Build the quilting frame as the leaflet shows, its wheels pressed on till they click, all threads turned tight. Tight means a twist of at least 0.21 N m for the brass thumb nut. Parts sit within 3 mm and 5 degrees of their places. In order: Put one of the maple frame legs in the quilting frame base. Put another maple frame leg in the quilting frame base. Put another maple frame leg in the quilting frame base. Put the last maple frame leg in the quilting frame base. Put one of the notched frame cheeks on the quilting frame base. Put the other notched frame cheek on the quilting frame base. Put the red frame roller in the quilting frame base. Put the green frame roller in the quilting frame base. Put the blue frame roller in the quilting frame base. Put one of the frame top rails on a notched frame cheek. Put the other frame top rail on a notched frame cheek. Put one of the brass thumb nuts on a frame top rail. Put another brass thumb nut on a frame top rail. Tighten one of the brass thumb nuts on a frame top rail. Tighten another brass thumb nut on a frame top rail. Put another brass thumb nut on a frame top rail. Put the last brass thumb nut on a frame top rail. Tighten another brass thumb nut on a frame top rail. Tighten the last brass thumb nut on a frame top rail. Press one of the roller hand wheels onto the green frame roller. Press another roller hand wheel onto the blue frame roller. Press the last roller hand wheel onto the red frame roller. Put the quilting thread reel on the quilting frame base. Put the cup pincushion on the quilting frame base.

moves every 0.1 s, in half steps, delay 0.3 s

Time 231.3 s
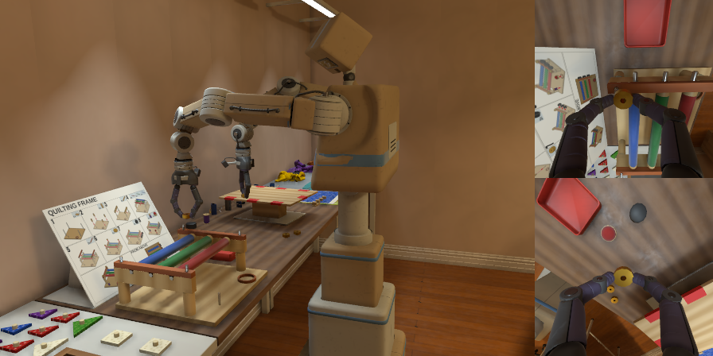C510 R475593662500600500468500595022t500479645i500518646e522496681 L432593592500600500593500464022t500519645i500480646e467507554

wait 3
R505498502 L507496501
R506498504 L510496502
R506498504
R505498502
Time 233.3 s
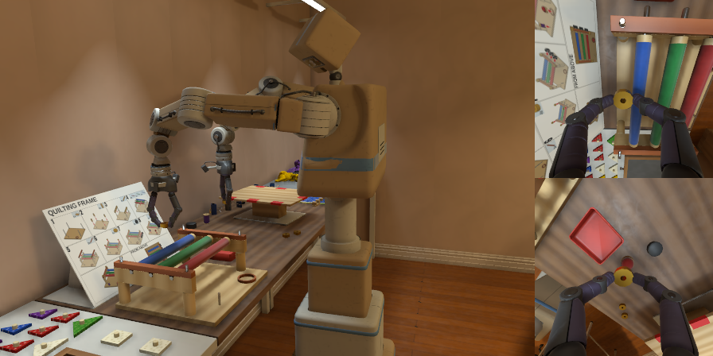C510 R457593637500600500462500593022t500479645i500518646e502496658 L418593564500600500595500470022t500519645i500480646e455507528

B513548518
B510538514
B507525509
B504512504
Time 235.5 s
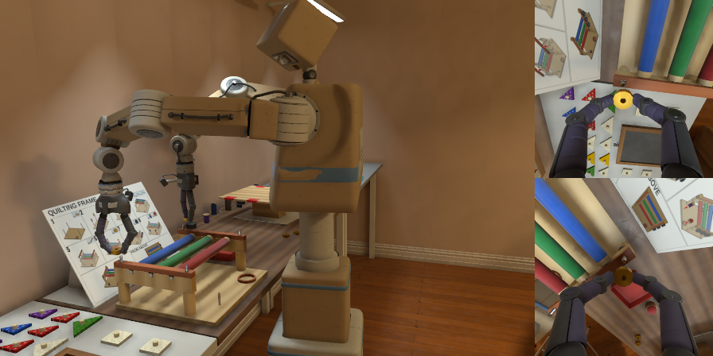C510 R432596595500600499453500588022t500479645i500518646e474498622 L399596520500600500598500479022t500519645i500480646e439509487

hold
R504496503
R503496501 L505496502
R495500498 L507500510
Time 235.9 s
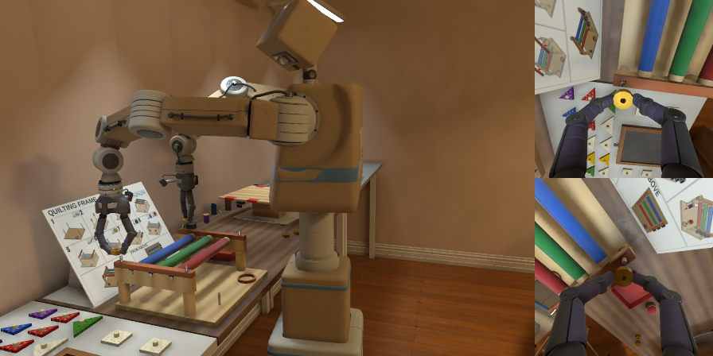C510 R432596595500600499453500588022t500479645i500518646e474498622 L399596519500600500598500479022t500519645i500480646e439509487

R486506494 L510504520
R486506494 L510506520498500501500
R490506494 L509504514
R496504497501500502500 L507504505
R502506499 L505504502
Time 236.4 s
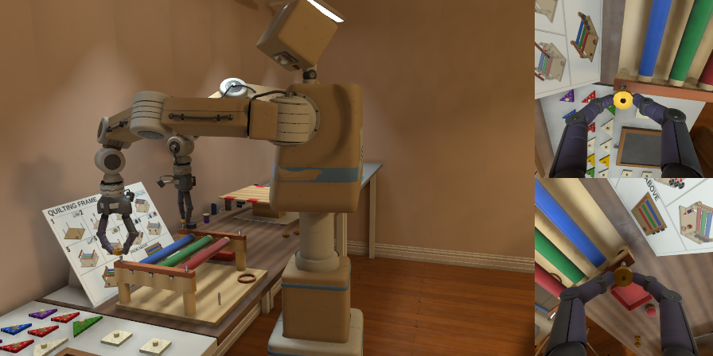C510 R429597594500600499453501588022t500479645i500518646e473499620 L399597522500600500598500479022t500519645i500480646e439510488

R504506503 L504506500t500480492i500532484
R504506503 L504506500
R504504503
hold
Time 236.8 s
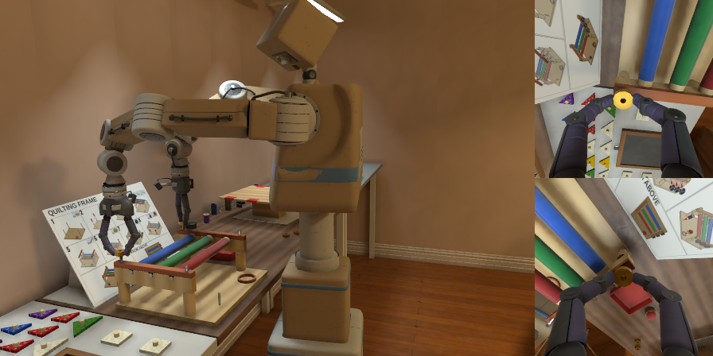C510 R428599593500600500453500588022t500479645i500518646e473501617 L400599523500600500598500479022t500519645i500480646e439511490

hold
hold
R504500500t500523490i500470486 L504500500
R504504500 L504506500
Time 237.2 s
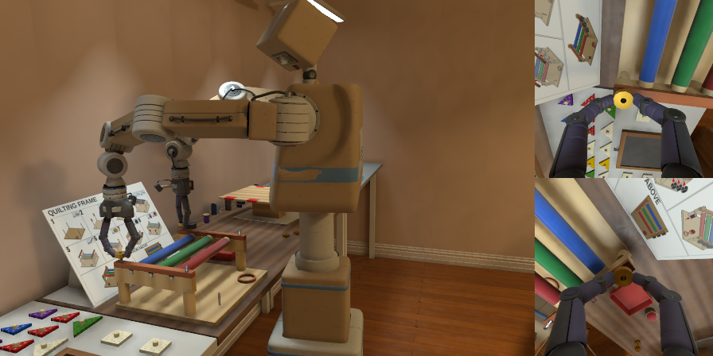C510 R428600593500600500453500588022t500479645i500518646e472502617 L400600523500600500598500479022t500519646i500481646e439512491

R504506503 L506508499
R503506501500508500500 L506506499500508500500
R503502501500550500500e496528502 L504502500500548500500
R504500503500596500500 L504500498500592500500
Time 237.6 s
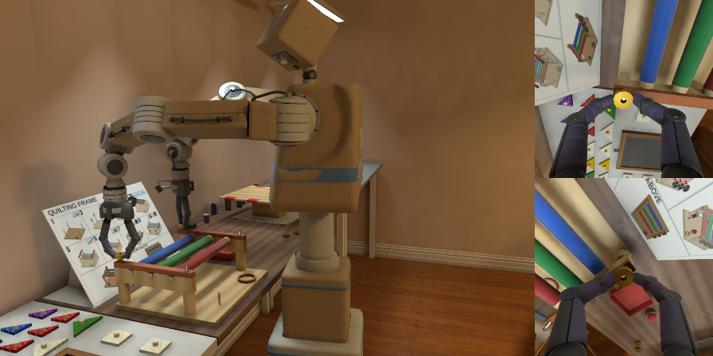C510 R428601593500600500453500588022t500480645i500518646e472503617 L400601523500600500598500479022t500519646i500481646e439512491

R504500503500618500500 L504500498500614500500
R504500503500626500500 L504500498500622500500
R504500503500626500500 L506500499500622500500
R502500504500628500500 L506500499498624501500
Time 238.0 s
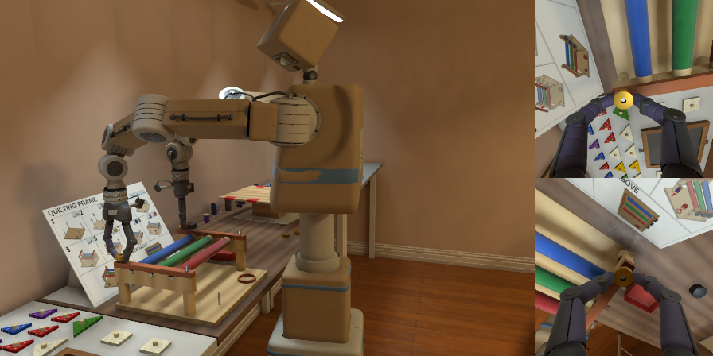C510 R428601593500600500496500600022t500480645i500518646e472506618 L400601523500600500580500440022t500519646i500481646e439512491

R504500503500626500500e498520496 L506500499498622501500e503500510
R504500505500626500500e500510496 L506500499499622498500e500510509
R504500505500628500500e500504496 L505500497499624498500e498512505
R504500505500628500500e498504496 L506500499498624501500
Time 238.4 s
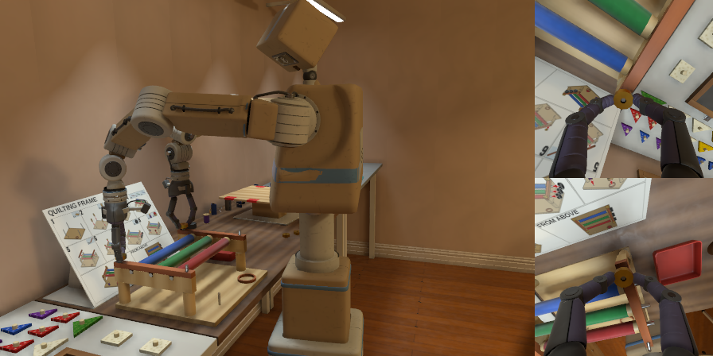C510 R428601593500600500574500567021t500480645i500518646e472512619 L400601523499600500506500400022t500519646i500481646e440508491

R504500505500628500500e499504494 L506500499498624501500e500506504
R504500505500626500500 L505500497499622498500
R504500505500628500500e499508494 L505500497499622498500i500530485e502512504
R504500505500626500500i500468485e498502496 L505500497498622501500
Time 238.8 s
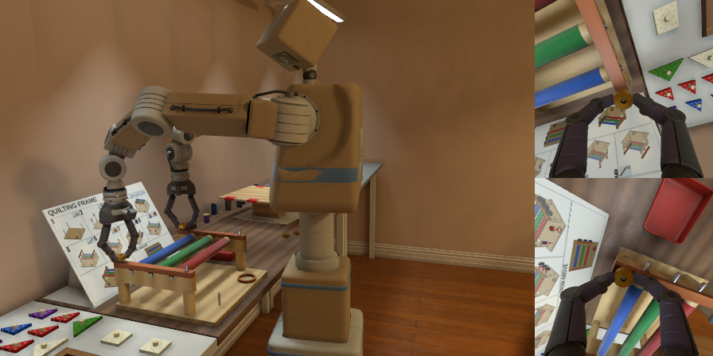C510 R428601593500600500599500484021t500480645i500518646e472512619 L400601523499600500427499431022t500519646i500481646e440508492

R504500505500624500500e499500494 L505500497498620501500e501508502
R504500505500626500500e498502496 L505500497498622501500
R504500505502626499500e500504491 L505500497499622498500e500508509
R504500505502624499500e497504490 L505500497499620498500t500479491i500531485e500510509
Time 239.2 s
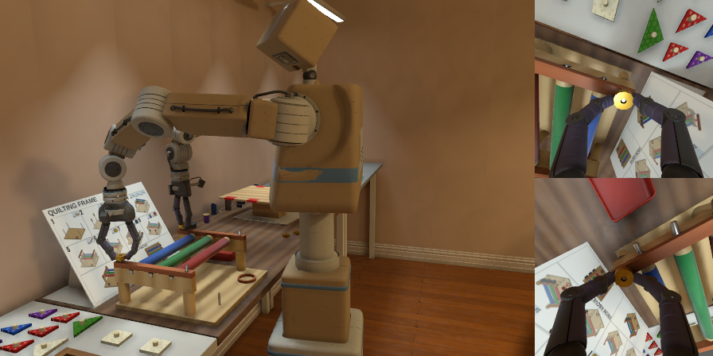C510 R428601593500600499549500413021t500481645i500519646e472513620 L400602523499600500401499511022t500519646i500481646e440508492

R504500505500626500500e498504496 L505500497500620500500e501510502
R504500505500628500500e500504496 L505500497498624501500e499506503
R504500505500628500500e498506496 L505500497498624501500
R504500505502626499500e500504491 L505500497497620499500e501508511
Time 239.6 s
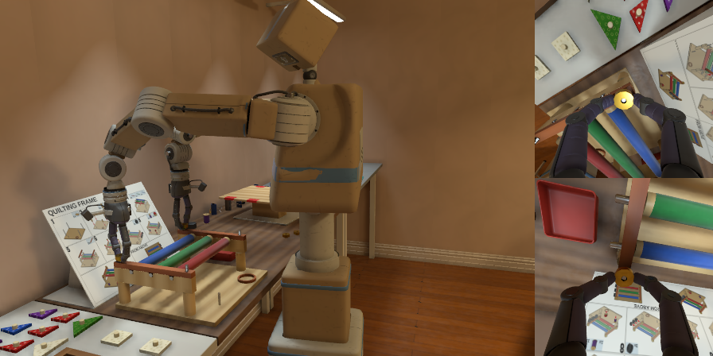C510 R428601593500600500464500407021t500481645i500519646e471513619 L400602523500600500444500583021t500519646i500481646e440508492

R504500505502626499500e500504491 L504500498499622498500
R504500503500626500500 L504500498500622500500
R504500503500624500500 L504500498500622500500
R504500503500618500500t500516493i500475489 L504500498500614500500t500484494i500524490
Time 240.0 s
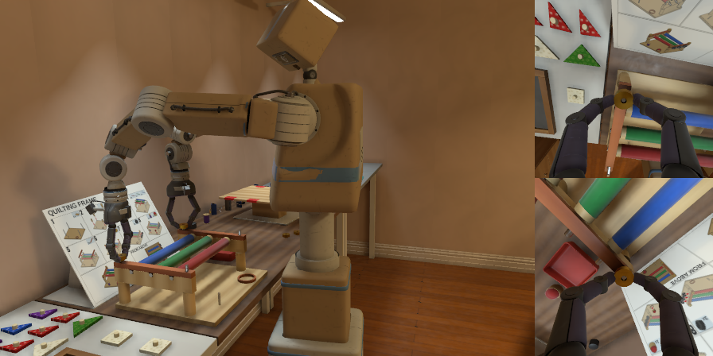C510 R428601593500600500404500471021t500481645i500519646e471513619 L400602523500600500528500596021t500519646i500481646e440508492

R504500503500576500500t500506498i500491497 L504500498500572500500t500494498i500509497
Rt500499500i500501500 Lt500501500i500499500
R505500502500506500500t500498500i500504500 Lt500503500i500497500
R505500502t500496500i500506500 L504500498498500501500t500505500i500496500
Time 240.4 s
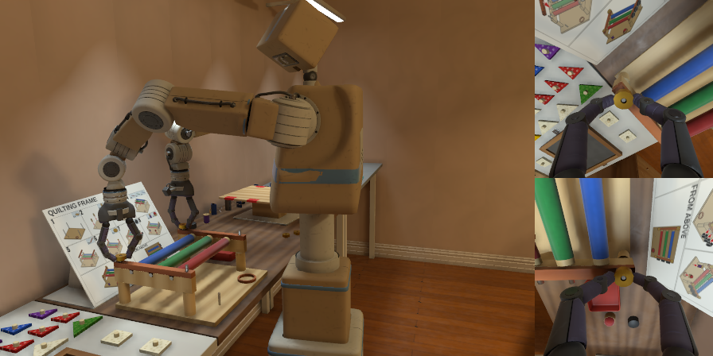C510 R428601593500600500414500551022t500480645i500518646e471516619 L400602523500600500589500546022t500519646i500481646e440504493

Rt500495500i500507500 Lt500506500i500494500
Rt500494500 Lt500505500i500496500
Rt500498501
R504496500500496500500i500501500e502492490 L504494500500496500500t500501500
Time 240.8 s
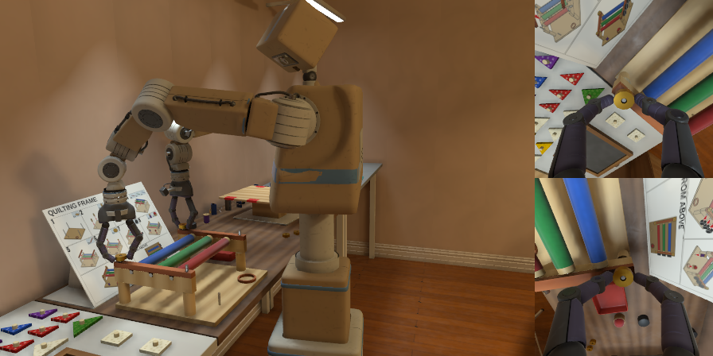C510 R428602593500600500417500556030t500476645i500523646e472517620 L400602523500600500591500541030t500524646i500477646e440504493

R505492502500478500500 L504490500500476500500
R504486500500452500500 L504486500500452500500t500499500
R504490500500418500500 L504488500500418500500
R504494500500394500500 L504494500500396500500
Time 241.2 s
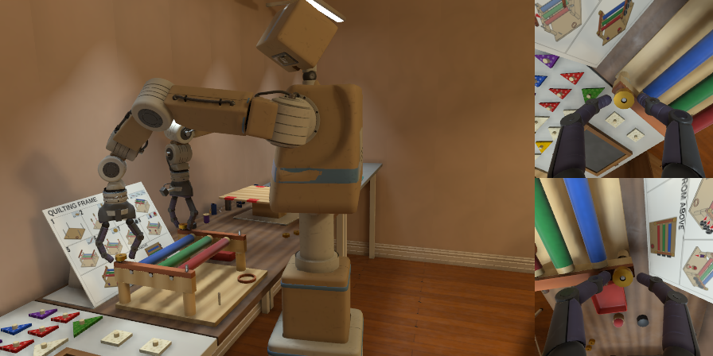C510 R428602593500600500416500554037t500473646i500527646e471516620 L400602523500600500590500543037t500528646i500474646e440504493

R505496502500382500500 L504498500500382500500
R505496502500380500500 L504498498501380502500
R505498502500378500500e498476492 L504496498500378500500
R505498502500380500500 L504496500500378500500
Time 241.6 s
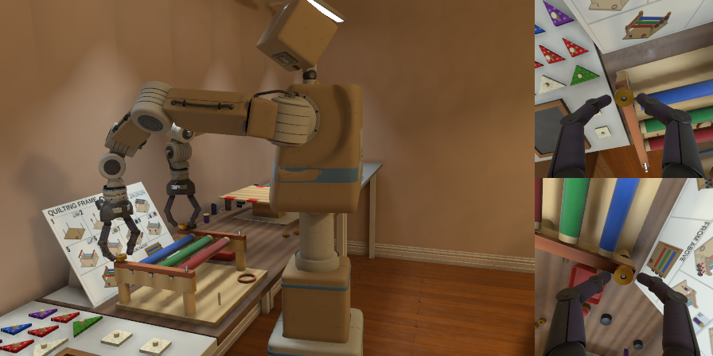C510 R428600593500600500400500496037t500473646i500527646e471513619 L400600523500600500549500587036t500527646i500474646e440505492

R505496502500382500500 L504496500498380501500
R504498500500380500500 L506498499498380501500
R504498500500378500500e501494493 L506498499500380500500e502514508
R503496501498378501500e499504498 L504498500500378500500e501504511
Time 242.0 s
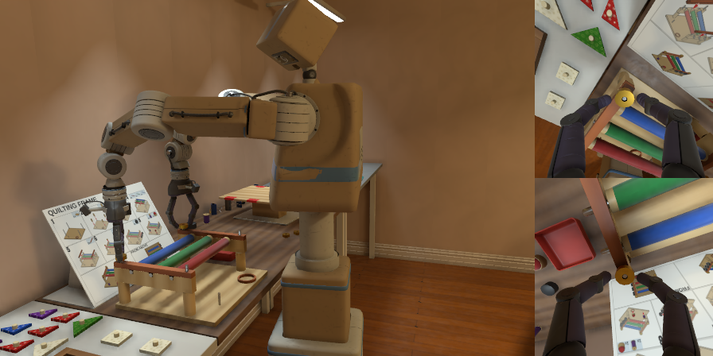C510 R428600593500600500439500421037t500473646i500527646e472508619 L400600523500600500464500593036t500527646i500474646e439510491

R504496503500380500500e499508498 L504496500500380500500e501500511
R504498503500378500500 L505496502500378500500
R504498500500378500500e499504494 L504496500500378500500e503504510
R504498500500380500500e499506494 L506498499500380500500
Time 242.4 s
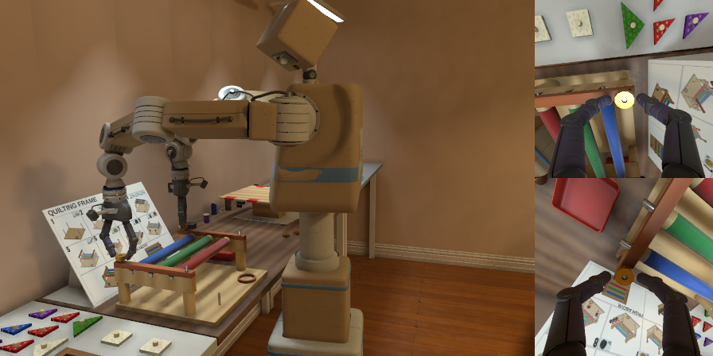C510 R428600593500600500520500402037t500473646i500527646e472505618 L400601523500600500406500534036t500527646i500474646e439512490

R505498502500380500500e496508497 L504496500498380501500e501500511
R505498502500380500500e498506496 L506498499500380500500e499498507
R505496502500380500500e499502498 L504496500500380500500
R503496501501380502500e499502494 L504496500500378500500e501504511
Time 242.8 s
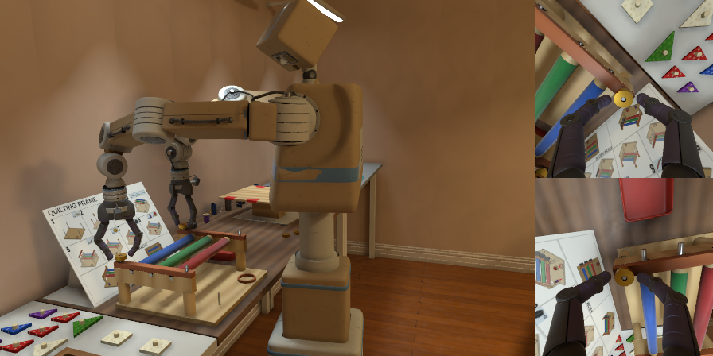C510 R428600593500600500588500453037t500473646i500527646e472505618 L400600523500600500414500449036t500527646i500474646e439513491

R503498501500378500500e499504494 L506498499500378500500e503498510
R503496501500380500500e498504496 L504496500501380502500
R504498500500378500500e496506497 L504498500500378500500e500504509
R504498500500380500500e498508496 L506498499500380500500
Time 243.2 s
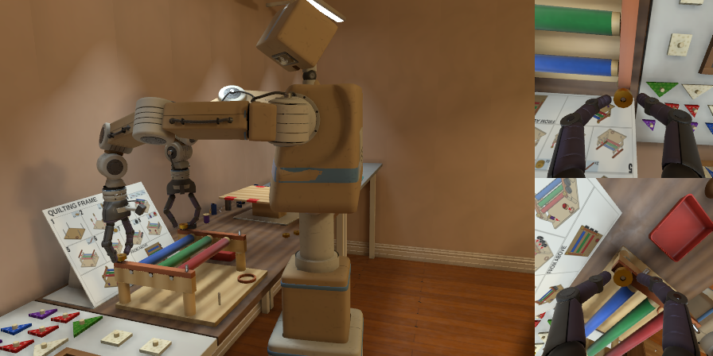C510 R428600593500600500593500536037t500473646i500527646e472505618 L400600523500600500482500402036t500527646i500474646e439513491

R504498503500378500500e499506498 L504496500500378500500e501500511
R504498503500380500500e500504496 L505498497500380500500e500502509
R504498500500378500500 L504496500500380500500e501502511
R504496500500378500500 L504496500501378502500
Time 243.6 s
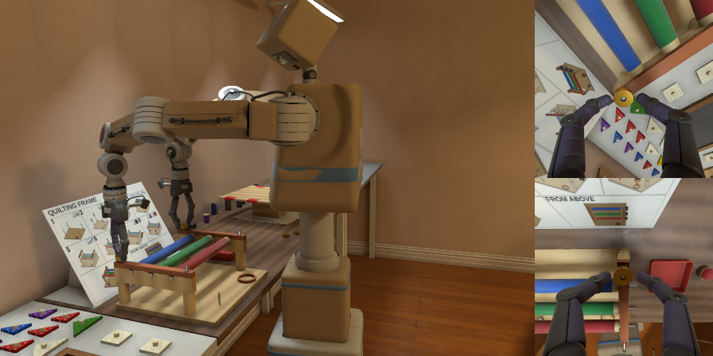C510 R428600593500600500533500595037t500473646i500527646e472505618 L400600523500600500564500423036t500527646i500474646e439512491

R504496500500380500500 L504496500501380502500
R503496501500388500500 L505498497500386500500
R504498503498428501500 L506498499500426500500
R504498503498472501500
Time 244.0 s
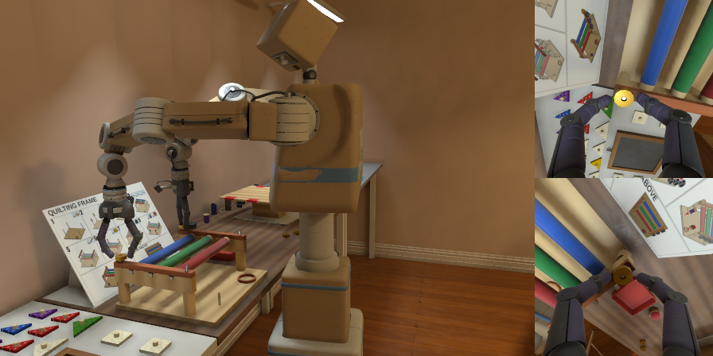C510 R428600593500600500449500586037t500473646i500527646e472503617 L400600523500600500600500499036t500527646i500474646e439513491

hold
hold
R503504501t500501500 L505502502
R502510499t500506498i500492498 L505508502500500500500t500494499i500507499
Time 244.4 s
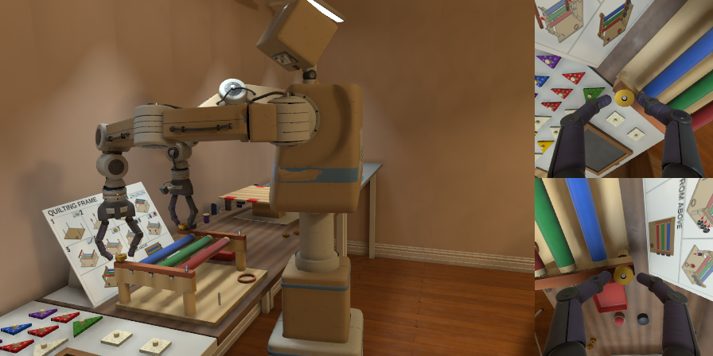C510 R428600593500600500417500556037t500473646i500527646e473500616 L400600523500600500591500541036t500527646i500474646e439516490

Rt500505500i500496500 L505508502t500495500i500504500
Rt500504500i500496500
Rt500498501i500497501 Lt500496501i500503501
Li500503501
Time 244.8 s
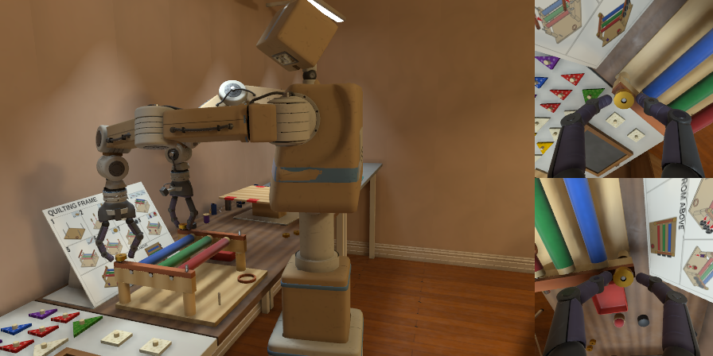C510 R428602593500600500417500556031t500476645i500524646e473501615 L400602523500600500591500541031t500524646i500476646e439516491

Rt500502500i500498500 Lt500498500i500501500
Rt500513496i500486495 Lt500490496i500514495
Rt500522492i500474488 Lt500482492i500526488
R503498501500508500500t500524490i500468484 L506498499500508500500t500478490i500530485
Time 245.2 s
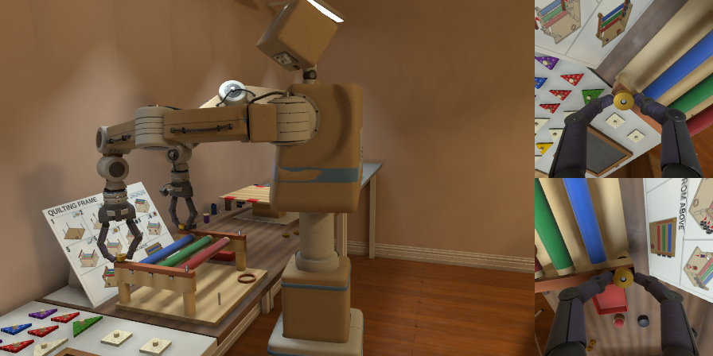C510 R428602593500600500417500556028t500476646i500520646e473501615 L400602524500600500591500541026t500521647i500479647e439517491

R503498501500548500500t500523490 L504496500500548500500t500478490i500531485
R503496501500592500500t500523490 L504496498500592500500t500477489i500532484
R503496501500616500500 L504496500498616501500e501478511
R503496501500624500500 L504496500500622500500
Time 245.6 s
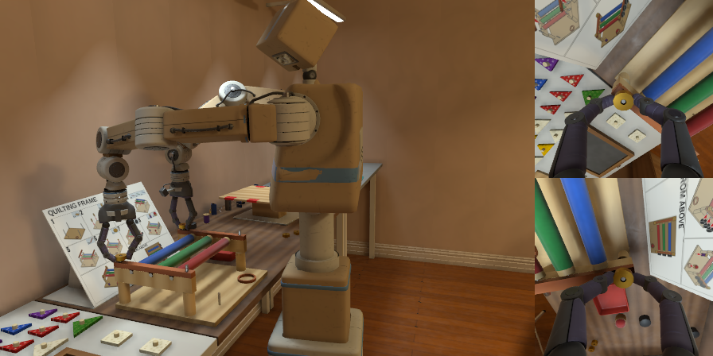C510 R428602593500600500421500561021t500480645i500518645e473502615 L400602524500600500593500536022t500519646i500480646e439517491

R503496501500624500500 L504496498500622500500
R503496501500620500500 L504496500500620500500
R503496501501622502500 L504494500500622500500
R503496501501622502500 L504494500500624500500
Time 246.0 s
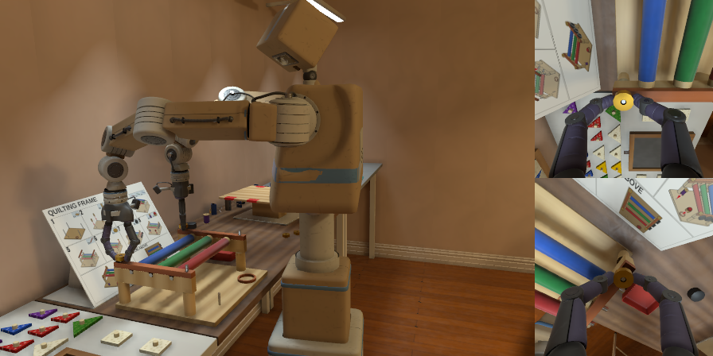C510 R428602593500600500490500600021t500480645i500518645e472506617 L400602523500600500590500457021t500519645i500481646e439513491

R503496501500622500500 L504496500500622500500e503496510
R502496504500624500500 L504494500500622500500
R502496504500622500500e498512492 L504494500500622500500e502504508
R504496503500620500500e497502493 L504494500498620501500
